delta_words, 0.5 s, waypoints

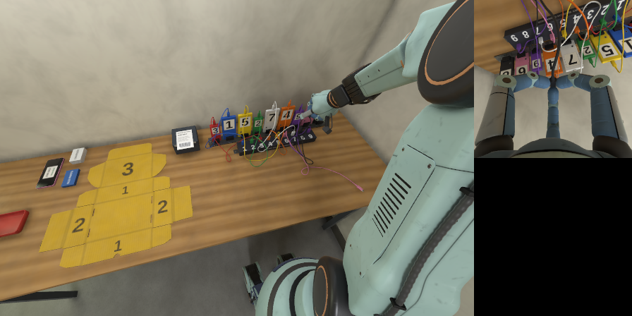R 279 475 550, -16 84 52, -83 -40 39, 10, tips 0 -14 132, 12 7 132, -10 6 132. Base. Camera 1509, 0 82 58, 100 0 0

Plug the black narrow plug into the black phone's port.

R right 2 up 10 away 16 tipaway 5 ccw 11 tipright 8 close 10t500504498i497496497m498500501 B500500500
